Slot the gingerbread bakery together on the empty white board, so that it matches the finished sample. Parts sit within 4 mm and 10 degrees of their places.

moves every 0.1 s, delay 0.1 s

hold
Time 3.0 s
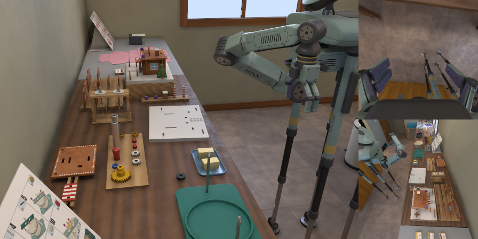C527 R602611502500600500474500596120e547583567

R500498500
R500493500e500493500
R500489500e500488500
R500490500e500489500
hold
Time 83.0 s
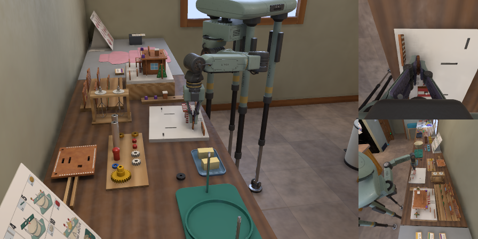C527 R515655559500600500400500491005e590605608

R500506500
R500505500
hold
hold
hold
R500500500500500500515
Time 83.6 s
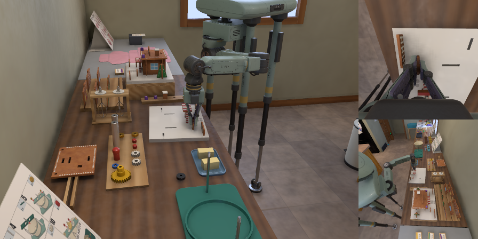C527 R515657559500600500400500491005e590606608

hold
hold
hold
hold
hold
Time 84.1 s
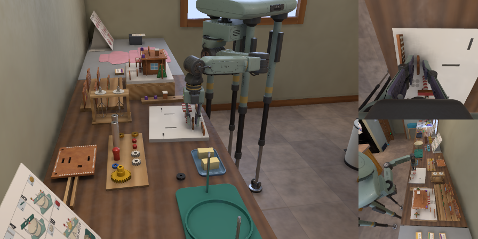C527 R515657559500600500400500491021e590606608

R500493500
R500478500
R494465503
R483459510
R471464518
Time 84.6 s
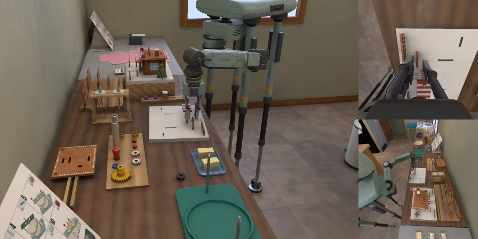C527 R512645561500600500400500491021e587600608

R460470524500499500500
R455477528500498500503
R453481529
R452484529
R452486529500499501500
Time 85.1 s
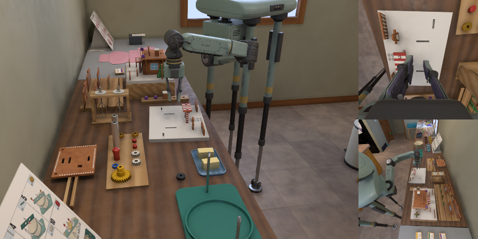C527 R489632574500600500401500489024e572592604

R451487530500498501500
R451487531
R450489530500499500500
R450490530500499500500
R450492530500498501500
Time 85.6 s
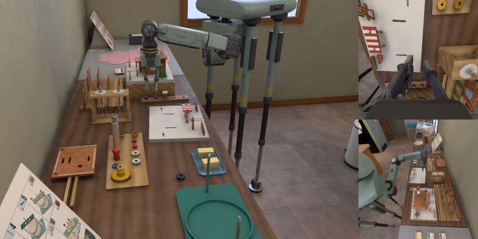C527 R463626590500600500401500487024e550586603

R451493530
R450495531500499501500
R449496531500499500500
R450499531
R450502531499499501500
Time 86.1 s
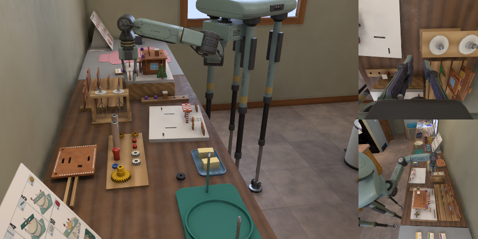C527 R437624606500600500401500485024e525584607

R451505530499498501500
R450510530
R454517528500499501500
R460527524500499501500
R471532517
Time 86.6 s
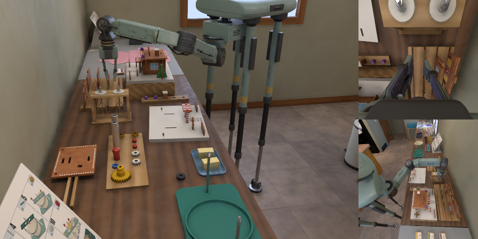C527 R414630620500600500402500482024e502587615

R484534509
R494526503
R499514500
hold
hold
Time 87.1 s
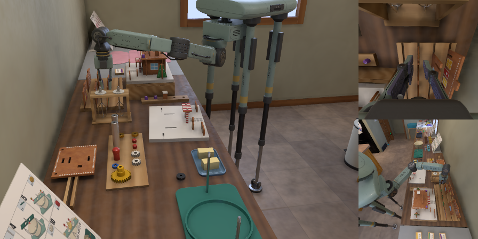C527 R409641623500600499402500482024e499592615

R500512500
R499524501
R499527500
R500521500
R500512500
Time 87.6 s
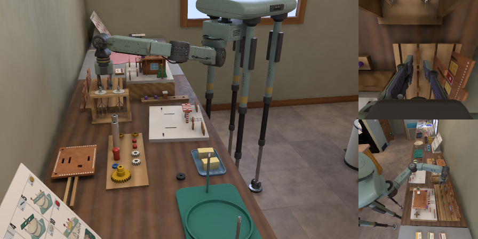C527 R409650623500600499402500482024e499596614

R500505500
hold
R500500500500500500476
hold
hold
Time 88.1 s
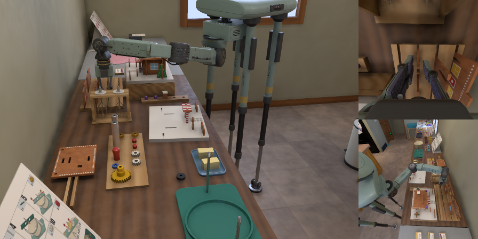C527 R409651623500600499402500482017e499597614

hold
hold
hold
hold
hold
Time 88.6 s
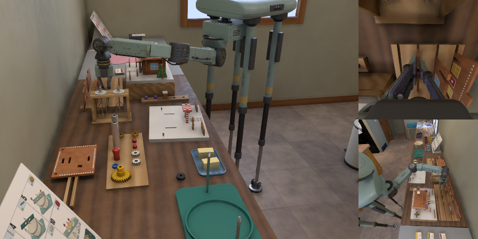C527 R409651623500600499402500482005e499597614

hold
hold
R500484500
R501467500
R502452498
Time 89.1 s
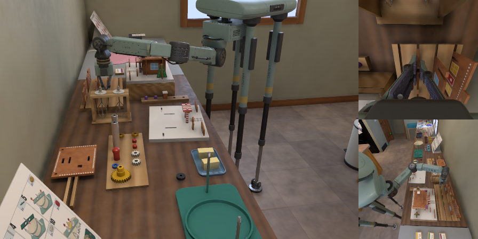C527 R409645623499600499402499482004e499594615

R504448496
R507445492
R512446488
R518449480
R524455474500501500500
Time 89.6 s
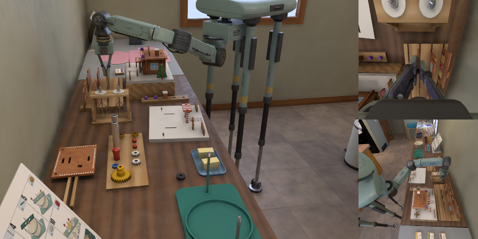C527 R414618618499600500402499482004e501582618

R530465468
R535472464500501499500
R537482461500501499500
R538490459500502500500e531494488
R540497457500502500500e534497487
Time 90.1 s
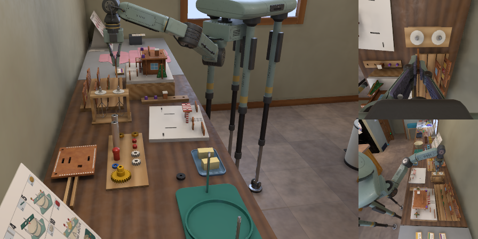C527 R432605599499600500401499484004e515577614

R540502458
R540507458500501499500
R538512459500502499500
R537515460
R537518461500501500500
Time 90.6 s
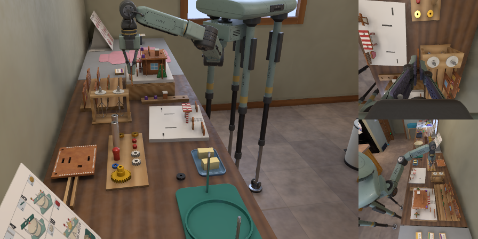C527 R452609578499600500401499487004e532580607

R537521462500501500500
R536524462500501500500
R535527463500501500500
R534530464500502500500
R533533466
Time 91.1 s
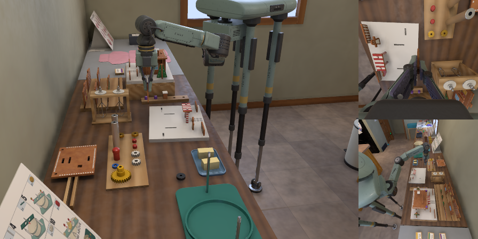C527 R471622558499600500401499490004e546587602

R530535468499501499500
R526538473
R521539478500501500500
R513537486
R506530493
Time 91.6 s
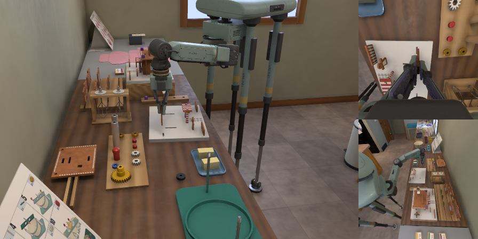C527 R483641546499600501400499491004e554598599

R502518499
R501506500499500500500
hold
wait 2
R499502500
R499504500
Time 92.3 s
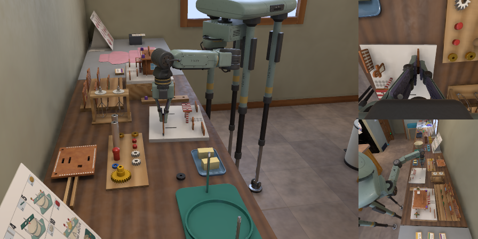C527 R484646545499600500400499491004e555600599

R500506500
R500506501499500500500
R500506501
R500506500
R501506500
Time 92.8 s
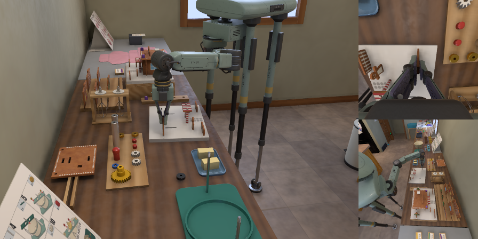C527 R484649545500600499400499491004e556601599

R500506500
R500505500
hold
hold
R500500500500500500518
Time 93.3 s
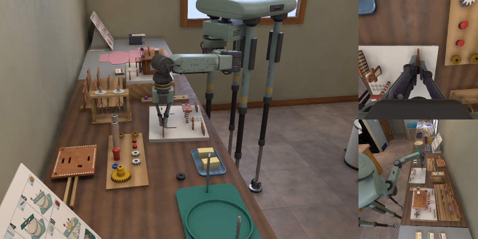C527 R484651545499600499400499491004e557602599

hold
hold
hold
hold
hold
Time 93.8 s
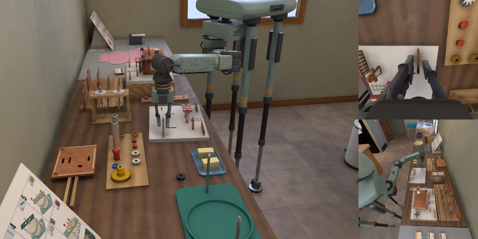C527 R484651545499600499400499491024e557602599

hold
R500490500
R500475500
R496461506
R490457515
R482462526500499500500
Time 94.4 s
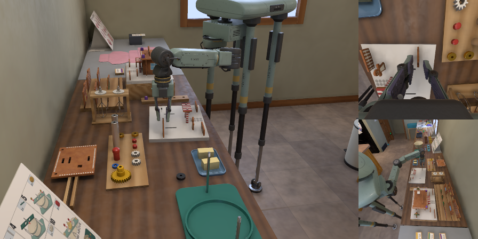C527 R483640547499600499400499491024e554596600

R474470536
R471481541
R469485544500499500500
R469489546
R468490547501499500500
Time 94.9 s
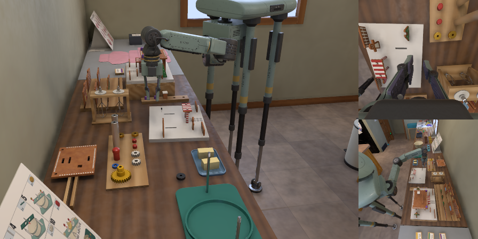C527 R469627566499600498401499489024e549588602

R468493546501499500500
R468495545
R468496546501499500500
R467497548501499500500
R468498546
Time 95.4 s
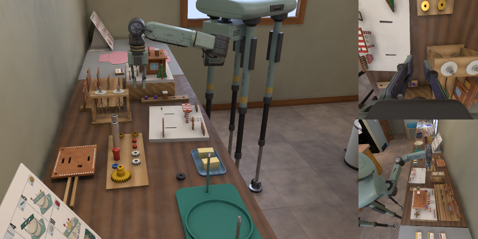C527 R452624590500600499401500488024e538585604

R468499546500499500500
R468500546
R468501546500499501500
R468502546501499501500
R468502547
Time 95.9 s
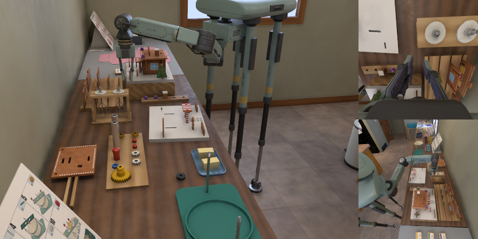C527 R435624614500600498401499486024e522583608

R468503546500499500500
R468505547
R468507546500498500500
R468508545
R468510545e466502522
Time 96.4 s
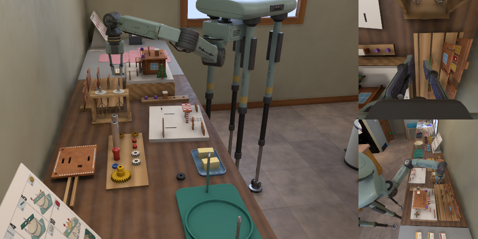C527 R419627638500600499401500483024e502583617

R469512545500499501500e466502524
R472515541
R474519538
R480523528
R489525516
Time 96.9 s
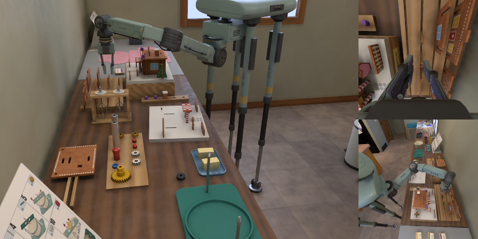C527 R404634660500600499402500482024e486586629

R496518506
R499508501
R500501500
hold
R500500500
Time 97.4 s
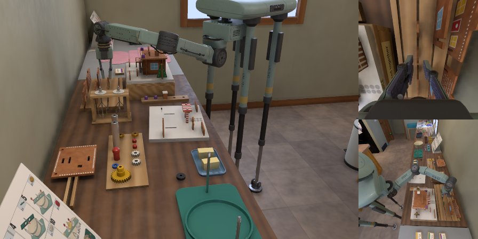C527 R402641662500600499402500482024e485588629

R500509500
R500521500501499500500
R501527500
R500524500
R500515500
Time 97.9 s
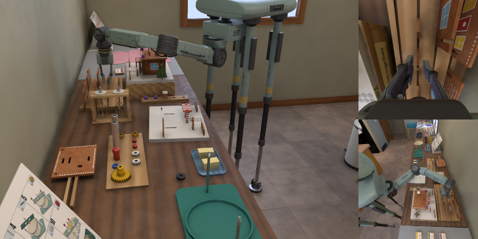C527 R402650662500600500402500482024e485593627

R500507500
hold
R500500500500500500476
hold
hold
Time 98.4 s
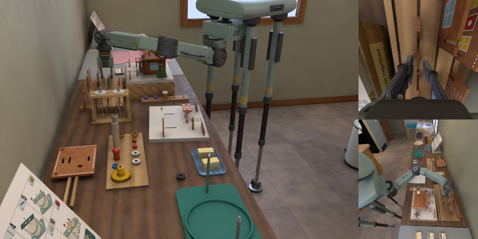C527 R402651662500600500402500481018e485593627

hold
hold
hold
hold
hold
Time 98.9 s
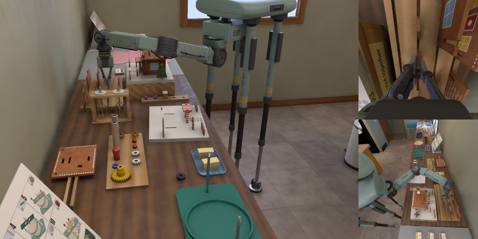C527 R402651662500600500402500481005e485593627

hold
hold
R500485500
R501469500
R502455499
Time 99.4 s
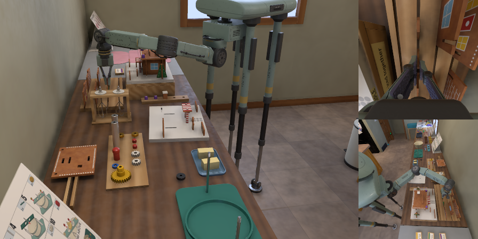C527 R402645662500600500402500481004e485591627

R504450498
R507448495
R512448492
R519452486500501500500
R525457482
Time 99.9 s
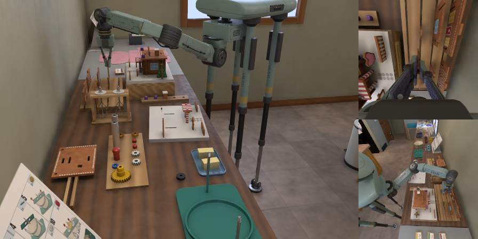C527 R407619659499600500402499482003e490579629

R533467477500501500500e527487484
R539475473e532496476
R543487470500502499500e536502472
R545496468
R545505468500502499500
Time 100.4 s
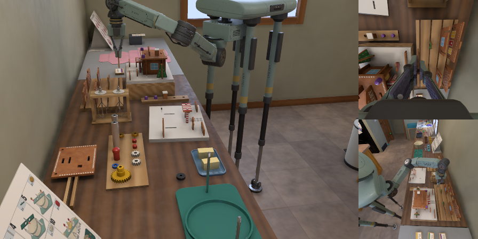C527 R427608645498600499401498484003e508577617

R545511468
R544516470500502499500
R544520470
R543523470501502499500e547514482
R540525471e547511487
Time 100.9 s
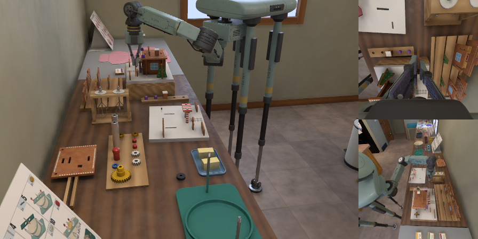C527 R450616630498600499401498487003e533582606

R540528472500501499500
R539529473500501499500
R538532474500502499500
R536533475
R532534478500501499500
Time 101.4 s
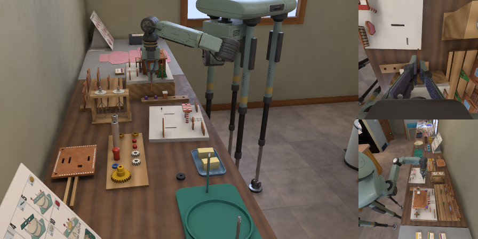C527 R470632616499600499401499490003e557593601

R527533481
R518531487500501500500
R510527493
R504515498
R501506499
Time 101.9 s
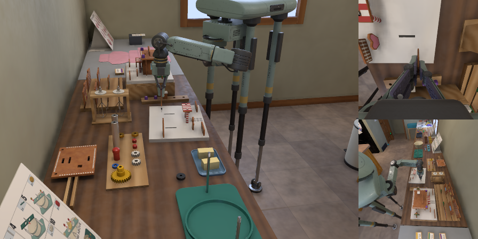C527 R478646610499600500400499491003e567602600

R500500500
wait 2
R500502500
R500504500
R499506501
R499506501499500499500
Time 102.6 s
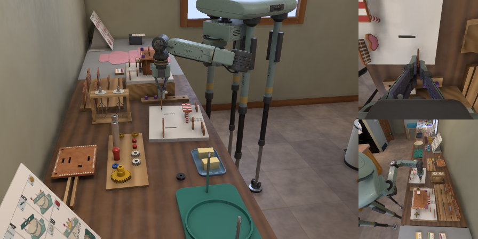C527 R478647610499600500400499491003e567603600

R500506500
R500506500
R500506500
R500506500
R500505500
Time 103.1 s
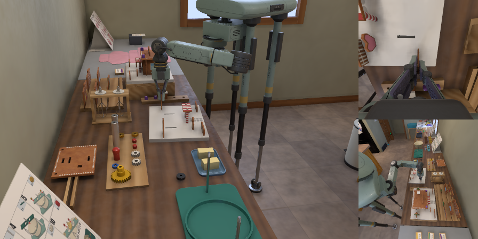C527 R478650610500600499400500491003e566604600

R500503500
hold
hold
R500501500500500500518
hold
hold
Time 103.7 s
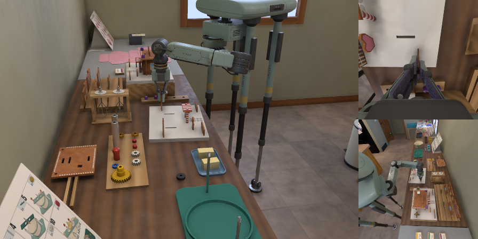C527 R478651610500600499400500491005e567604600

hold
hold
hold
R500496500
R500484500
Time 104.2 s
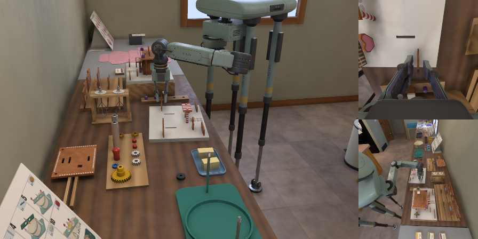C527 R478651610500600499400500491024e567604600

R498472501e498474506
R488465506e489464507
R477466513500499500497e476467505
R465474519e463477502
R457483523500499500500
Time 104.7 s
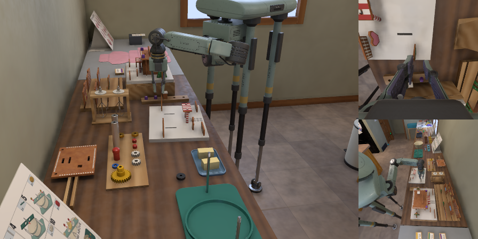C527 R472637614500600499400500490021e558590602

R453490525500498500500
R452493525500498501500
R453496525500498501500
R452497526
R453499526500499501500
